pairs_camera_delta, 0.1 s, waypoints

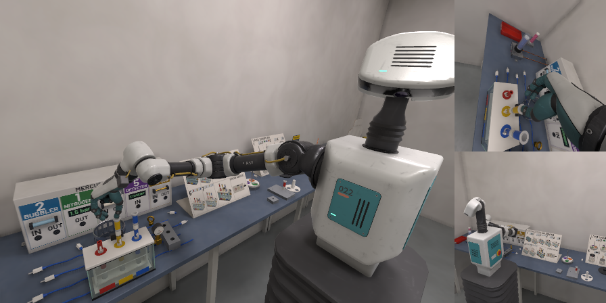R -373 200 660, -6 92 38, -99 0 -15, 23, tips 17 27 125, 24 65 125, 6 65 125, -10 40 66, -21 39 59. Base. Camera 685, 7 -94 -33

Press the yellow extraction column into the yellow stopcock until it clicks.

position x=-1 y=+21 z=+8 rotation rx=+0.3 ry=+0.3 rz=+0.3 grip=+5 thumb thumb_x=+1 thumb_y=-4 thumb_z=+1 index index_x=+0 index_y=+0 index_z=+0 middle middle_x=+0 middle_y=+0 middle_z=+0 ring ring_x=+0 ring_y=+1 ring_z=+1 little little_x=+0 little_y=+0 little_z=-1 | base forward=+0 left=+0 turn_left=+0.1
